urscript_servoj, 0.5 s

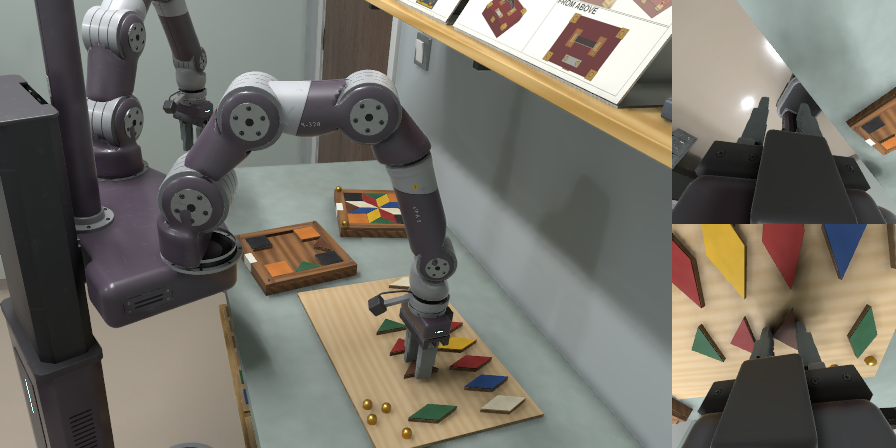R joints 39 32 40 87 0 21 -20, 354 -425 23, 0 0 -100, -31 -95 0, 34. L joints 35 16 16 119 1 28 -18, 325 369 160, 1 0 -100, 30 -95 0, 42. Torso joints 773. Base. Camera -314 -972 756, 56 67 -48, 79 -61 6
servoj([0.6769, 0.5615, 0.6930, 1.5217, -0.0010, 0.3606, -0.3571]) # right
rq_move(163) # right
servoj([0.6060, 0.2772, 0.2878, 2.0780, 0.0186, 0.4884, -0.3199]) # left
rq_move(141) # left
set_torso([0.773])
set_base([0.000, 0.000, 0.0000])

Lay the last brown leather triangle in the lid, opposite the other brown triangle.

servoj([0.6513, 0.4750, 0.6893, 1.5864, -0.0017, 0.3851, -0.2653]) # right
rq_move(176) # right
servoj([0.6067, 0.2772, 0.2878, 2.0781, 0.0190, 0.4883, -0.3211]) # left
set_base([0.000, 0.000, 0.0001])
